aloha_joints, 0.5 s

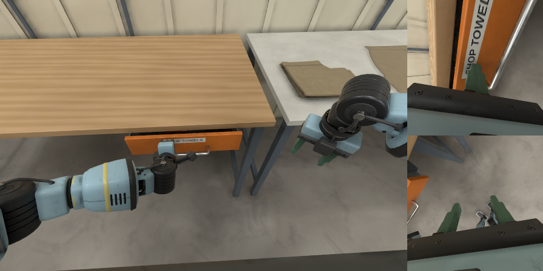R joints 92 63 -71 120 -105 91 89, 448 -302 901, 10 -1 -99, -56 -83 -5, 60. L joints 79 24 -94 90 -10 -67 8, 608 100 758, 88 2 -48, -48 0 -88, 0. Torso joints 421. Base. Head -3 50. Camera 183 -4 1324, 64 -3 -77, -5 -100 0
[1.373, 0.426, -1.634, 1.566, -0.178, -1.173, 0.134, 0.00, 1.607, 1.094, -1.236, 2.090, -1.830, 1.588, 1.555, 0.55, 0.421, 0.000, 0.000, 0.000, -0.050, 0.881]

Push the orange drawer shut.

[1.374, 0.410, -1.627, 1.516, -0.213, -1.141, 0.150, 0.00, 1.606, 1.093, -1.237, 2.089, -1.830, 1.587, 1.555, 0.55, 0.421, 0.000, 0.000, 0.000, -0.050, 0.882]
